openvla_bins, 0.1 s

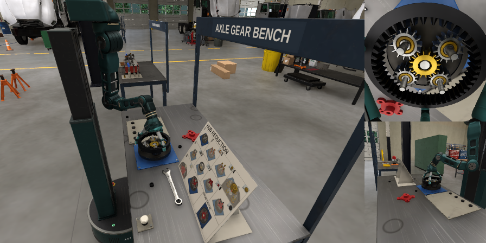R -161 119 1085, -3 87 49, -64 -39 66, 148, tips 0 -99 142, 86 49 141, -85 49 142. Base. Camera 708, 2 -87 -49

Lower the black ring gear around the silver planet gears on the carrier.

128 128 128 128 128 128 255 128 128 128 128 128 128 128 128 128 128 128 128
